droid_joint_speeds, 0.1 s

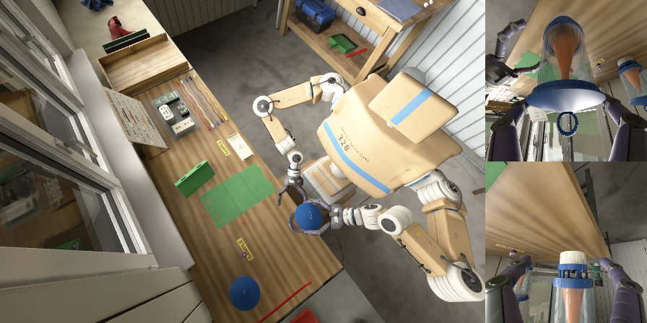R joints 77 28 -113 119 -8 -41 -4, 371 6 81, 43 66 -62, -84 55 0, 111, tips 0 -64 146, 0 63 147. L joints 109 39 -92 136 -61 -21 53, 405 96 257, 52 -48 -71, 68 73 0, 103, tips 0 61 146, 0 -59 147. Torso joints 464. Base. Camera 720 77 1168, -23 -33 -92, -84 55 1

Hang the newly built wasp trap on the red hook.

[0.42, 0.71, 0.14, 0.42, -0.19, 0.39, 0.05, 0.13, 0.000, 0.000, 0.000, 0.000, 0.000, 0.000, 0.39, 0.13, 0.14, -0.22, -0.32, 0.41, 0.32, 0.30, 0.000, 0.000, 0.000, 0.000, 0.000, 0.000, 0.000, 0.000, 0.000, 0.00]
